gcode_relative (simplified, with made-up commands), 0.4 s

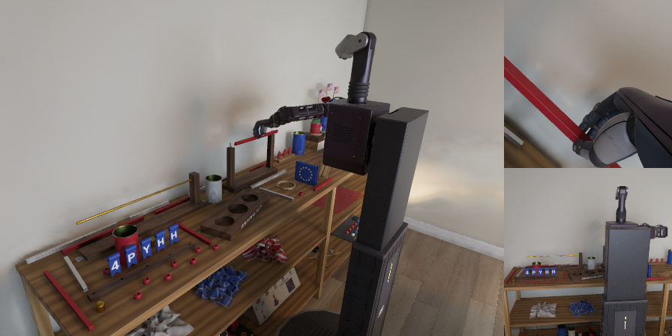R 609 -186 255, 36 1 -93, 93 6 36, 7, tips 14 30 104, 18 50 105, 3 50 105, -10 48 102, -23 47 92. Base. Camera -363 1041 701, 59 -72 -37, -77 -64 3

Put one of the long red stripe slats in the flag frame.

G91 G1 X-3.4 Y-0.1 Z2.2 A-0.6 B10.7 C0.0 S0.0
M100 (thumb) -1.1 -0.8 0.9
